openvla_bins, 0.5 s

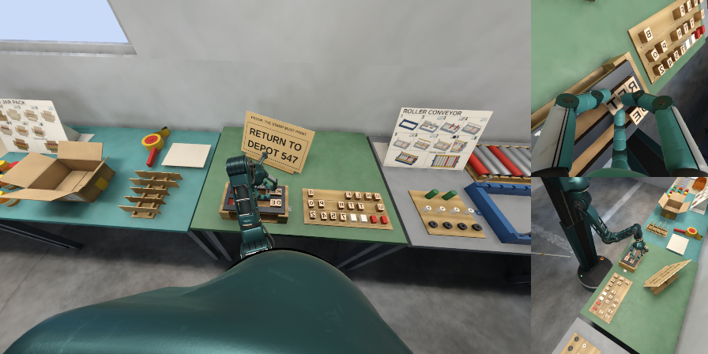R 19 54 738, 54 53 65, 36 56 -75, 24, tips 0 -24 152, 10 6 147, -21 12 152. Base. Camera 1554, 0 -59 -81

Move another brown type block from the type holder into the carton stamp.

128 128 128 128 128 128 54 128 122 130 130 129 128 121 133 130 128 128 128
